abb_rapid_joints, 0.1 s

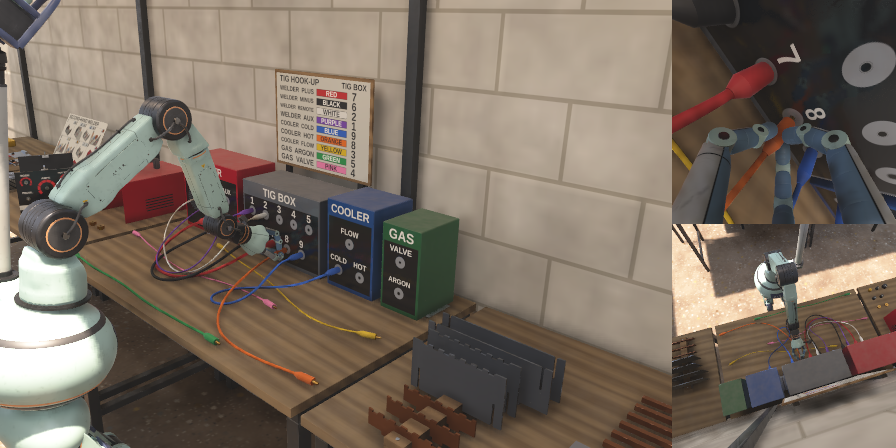R joints 0 41 113 -1 -39 60, 636 -3 67, 84 0 -54, 28 -86 43, 11, tips 0 -17 144, 6 3 140, -15 7 145. Torso joints 276. Base. Camera -529 -1393 782, 68 66 -33, 70 -71 1
MoveAbsJ [0.4,41.0,112.9,-0.6,-39.0,59.6], vmax, fine, tool0;
g_MoveTo 11.1;
Set_thumb [0.0,-17.0,144.3];
Set_index [5.8,3.1,140.3];
Set_middle [-15.4,7.3,144.7];
Set_torso [276.1];
Set_base [0.0,0.0,0.0];

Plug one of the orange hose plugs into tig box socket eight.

MoveAbsJ [0.1,41.2,112.0,0.3,-38.3,58.6], vmax, fine, tool0;
g_MoveTo 0.4;
Set_thumb [-1.0,-3.1,137.4];
Set_index [-0.3,-0.9,136.8];
Set_middle [0.5,-4.5,134.9];
Set_base [0.1,0.0,0.0];
